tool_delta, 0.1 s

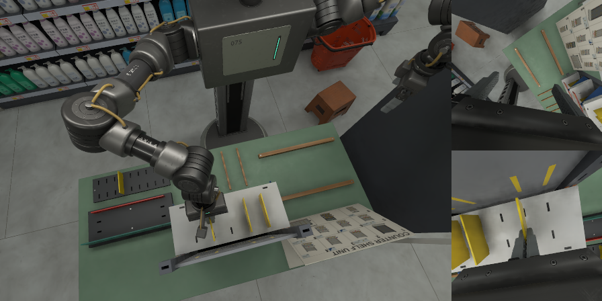R -55 748 55, 6 96 -29, -97 0 -23, 3. L 516 601 418, 0 100 0, -52 0 -85, 110. Base. Camera 1109, -1 93 36, 100 1 0

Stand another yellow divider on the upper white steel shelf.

R496499518500502499497 L501500500 B500500500
